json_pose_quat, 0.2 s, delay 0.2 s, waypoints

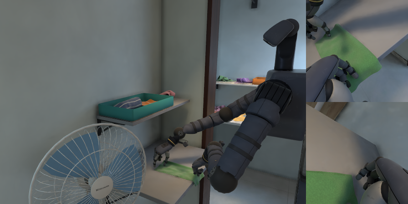R 630 53 781, 16 10 -98, 50 85 17, 34, tips 15 13 124, 15 81 126, 6 43 75, -10 40 66, -22 39 59. L 368 33 777, -14 -15 -98, -97 21 10, 33, tips 15 -13 124, 15 -79 126, 7 -44 74, -10 -40 66, -22 -39 60. Base. Camera 19 1109 1419, 52 -83 -21, -85 -53 0
{"right": {"position": [0.630, 0.053, 0.781], "rotation": [0.067, 0.265, 0.959, 0.069], "gripper": 0.034, "thumb": [0.015, 0.013, 0.124], "index": [0.015, 0.081, 0.126], "middle": [0.006, 0.043, 0.075], "ring": [-0.010, 0.040, 0.066], "little": [-0.022, 0.039, 0.059]}, "left": {"position": [0.368, 0.033, 0.777], "rotation": [0.101, 0.628, -0.772, 0.016], "gripper": 0.033, "thumb": [0.015, -0.013, 0.124], "index": [0.015, -0.079, 0.126], "middle": [0.007, -0.044, 0.074], "ring": [-0.010, -0.040, 0.066], "little": [-0.022, -0.039, 0.060]}, "base": [0.000, 0.000, 0.000]}

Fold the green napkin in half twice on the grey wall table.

{"right": {"position": [0.629, 0.053, 0.778], "rotation": [0.066, 0.266, 0.959, 0.071], "gripper": 0.033, "thumb": [0.017, 0.013, 0.125], "middle": [0.006, 0.044, 0.075], "ring": [-0.010, 0.041, 0.066], "little": [-0.021, 0.039, 0.059]}, "left": {"position": [0.369, 0.034, 0.776], "rotation": [0.098, 0.628, -0.772, 0.017], "gripper": 0.034, "index": [0.015, -0.082, 0.126], "middle": [0.007, -0.043, 0.075], "little": [-0.021, -0.039, 0.060]}, "base": [-0.001, 0.000, 0.000]}
